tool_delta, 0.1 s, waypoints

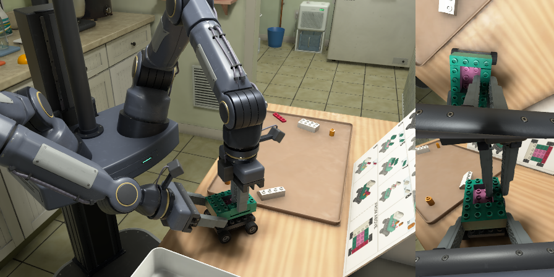R 6 552 619, 80 49 34, 39 0 -92, 63. L 61 524 617, 0 100 1, 40 0 -92, 14. Base. Camera 609, -1 51 86, 100 1 0

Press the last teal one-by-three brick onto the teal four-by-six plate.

R498500501501498500490 L500500508500500501486 B500500500
